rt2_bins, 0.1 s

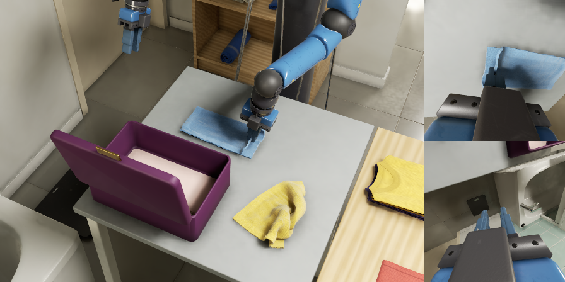R 437 -325 212, 38 0 -92, 92 0 38, 28. L 440 99 49, 1 -15 -99, 4 -99 15, 3. Base. Camera 1448 541 1225, -58 -34 -74, -50 87 0

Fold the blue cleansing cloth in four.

0 128 128 128 128 128 128 179 128 127 130 129 128 128 246 128 128 128
